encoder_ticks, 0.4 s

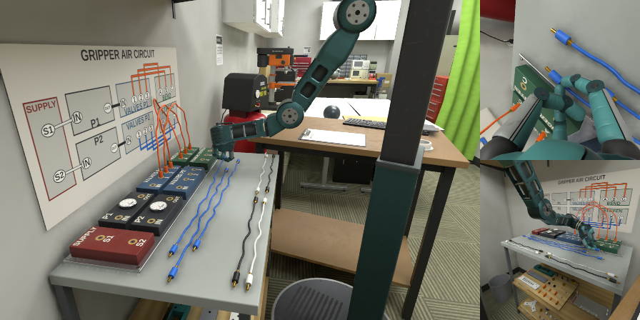R joints -24 23 55 -73 -84 -68, 558 17 903, 35 -42 -84, -26 81 -52, 15, tips 0 29 104, 10 6 150, -7 4 149. Torso joints 814. Base. Camera -162 966 1350, 52 -78 -36, -83 -56 0
1770,2311,2672,1217,1095,1270,15,0,29,104,10,6,150,-7,4,149,814,0,0,2048

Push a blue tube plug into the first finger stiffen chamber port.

1853,2194,3018,1423,1123,1175,14,0,29,104,-3,-2,142,10,-6,135,814,0,0,2048
